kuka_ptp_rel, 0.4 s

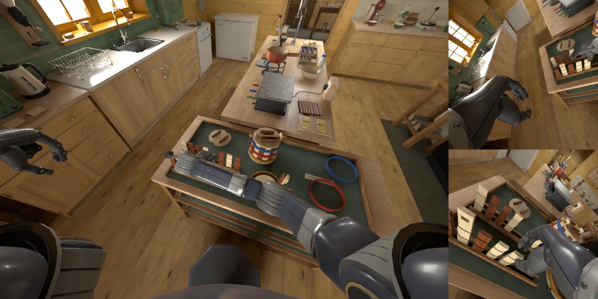R joints -20 45 -54 65 -2 -92 86, 495 100 147, 1 0 -100, 94 -35 1, 23, tips 15 27 125, 24 65 125, 6 66 126, -10 40 66, -21 39 59. L joints -85 -67 147 114 82 -112 2, 313 434 454, 0 0 -100, -100 0 0, 23, tips 15 -28 124, 24 -66 125, 6 -65 125, -10 -40 66, -21 -39 59. Torso joints 757. Base. Head 0 52. Camera 108 2 771, 62 0 -78, 0 -100 0

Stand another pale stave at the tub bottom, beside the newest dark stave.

R: PTP_REL {A1 -0.31, A2 -0.73, A3 -0.13, A4 -1.60, A5 -0.48, A6 1.82, A7 0.73}
L: PTP_REL {A1 0.01, A2 -0.02, A3 0.03, A4 0.06, A5 0.05, A6 -0.03, A7 0.06}
L: GRIP(22.6)
